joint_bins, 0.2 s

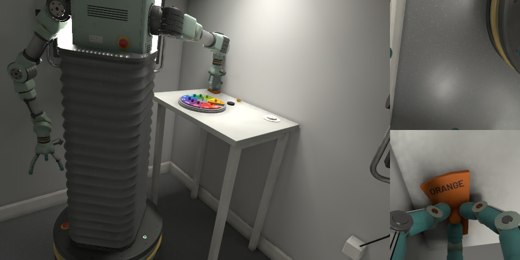R joints 74 41 -81 44 -125 95 61, 604 -450 887, 0 0 -100, -4 100 0, 14, tips 0 -15 147, 13 7 147, -13 8 147. L joints 7 42 -90 58 -164 20 -25, 107 388 456, 0 0 -100, 0 -100 0, 142, tips 0 82 147, 71 -41 147, -71 -41 147. Torso joints 431. Base. Camera -1107 -372 1288, 92 0 -38, 5 -99 13

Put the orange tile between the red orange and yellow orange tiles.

129 127 128 126 128 128 125 18 128 130 126 125 126 126 131 126 126 128 128 128 128 128 128 128 255 128 128 128 128 128 128 128 128 128 128 128 128 128
